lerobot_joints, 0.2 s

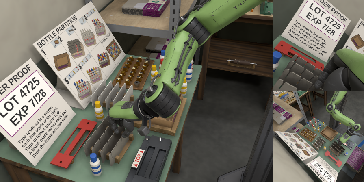R joints -12 46 98 -96 102, 320 -547 91, -5 -17 -98, -11 -98 17, 4, tips 15 33 125, 16 60 125, 6 44 74, -10 40 66. Torso joints 813. Base. Camera 794 -244 688, -70 -35 -62, -41 91 -5
{"j1.pos": -12.4, "j2.pos": 46.4, "j3.pos": 97.6, "j4.pos": -95.5, "j5.pos": 102.4, "grip.pos": 4, "thumb_x.pos": 15.0, "thumb_y.pos": 33.1, "thumb_z.pos": 124.5, "index_x.pos": 15.8, "index_y.pos": 59.8, "index_z.pos": 125.4, "middle_x.pos": 6.1, "middle_y.pos": 43.9, "middle_z.pos": 73.9, "ring_x.pos": -10.2, "ring_y.pos": 40.0, "ring_z.pos": 66.1, "t1.pos": 812.8, "forward.pos": 0.0, "left.pos": 0.0, "turn_left.pos": 0.0}

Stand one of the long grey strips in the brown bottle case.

{"j1.pos": -12.8, "j2.pos": 45.0, "j3.pos": 93.9, "j4.pos": -91.4, "j5.pos": 103.0, "grip.pos": 4, "thumb_x.pos": 14.9, "thumb_y.pos": 33.3, "thumb_z.pos": 124.8, "index_x.pos": 15.7, "index_y.pos": 60.4, "index_z.pos": 125.5, "middle_x.pos": 6.1, "middle_y.pos": 43.8, "middle_z.pos": 73.8, "ring_x.pos": -10.2, "ring_y.pos": 40.8, "ring_z.pos": 65.5, "t1.pos": 812.8, "forward.pos": 0.0, "left.pos": 0.0, "turn_left.pos": 0.0}
